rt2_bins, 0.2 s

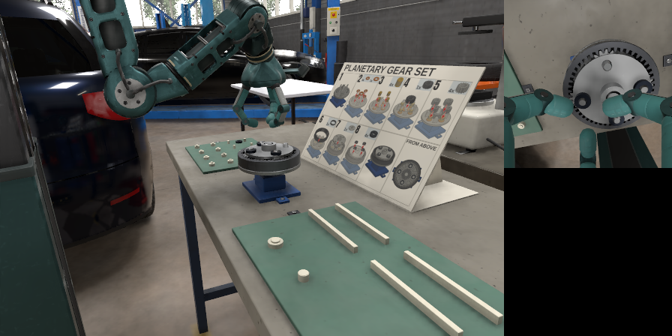R 398 -18 139, 0 -1 -100, -79 -61 0, 34, tips 0 -26 136, 22 13 137, -22 13 137. Base. Camera -18 -715 318, 45 83 -32, 87 -49 -5

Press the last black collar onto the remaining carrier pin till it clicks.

0 139 164 133 129 129 143 196 128 128 128 128 128 128 128 128 128 128 128 128
